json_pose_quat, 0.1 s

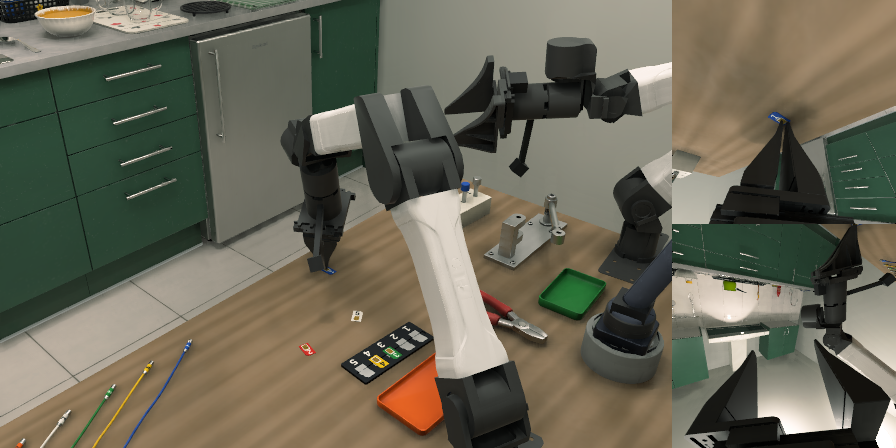R 359 -145 216, 85 52 -9, -51 79 -33, 75. L 466 70 14, 13 -32 -94, 91 42 -1, 5. Camera -110 805 630, 52 -69 -50, -80 -60 0
{"right": {"position": [0.359, -0.145, 0.216], "rotation": [0.672, -0.314, 0.667, 0.071], "gripper": 0.075}, "left": {"position": [0.466, 0.070, 0.014], "rotation": [0.145, 0.531, 0.829, -0.100], "gripper": 0.005}}

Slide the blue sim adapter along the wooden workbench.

{"left": {"position": [0.486, 0.067, 0.014], "rotation": [0.149, 0.532, 0.827, -0.102]}}
